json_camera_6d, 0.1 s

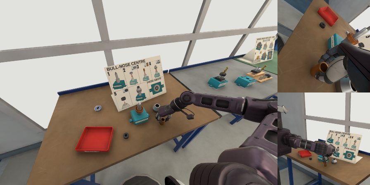R 141 165 548, 0 74 67, -100 1 -1, 20, tips 13 22 104, 20 54 105, 6 55 105, -9 35 47, -18 35 43. Base. Camera 527, 0 -74 -67
{"arm": {"position": [0.141, 0.165, 0.548], "rotation": [0.019, 0.668, -0.743, -1.000, 0.014, -0.013], "gripper": 0.020, "thumb": [0.013, 0.022, 0.104], "index": [0.020, 0.054, 0.105], "middle": [0.006, 0.055, 0.105], "ring": [-0.009, 0.035, 0.047], "little": [-0.018, 0.035, 0.043]}, "base": [0.000, 0.000, 0.000]}

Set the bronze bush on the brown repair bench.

{"arm": {"position": [0.141, 0.165, 0.549], "rotation": [0.018, 0.669, -0.743, -1.000, 0.014, -0.012], "gripper": 0.006, "thumb": [0.012, 0.022, 0.104], "index": [0.020, 0.053, 0.105], "middle": [0.006, 0.054, 0.105], "ring": [-0.009, 0.035, 0.047], "little": [-0.018, 0.035, 0.043]}, "base": [0.000, 0.000, 0.000]}
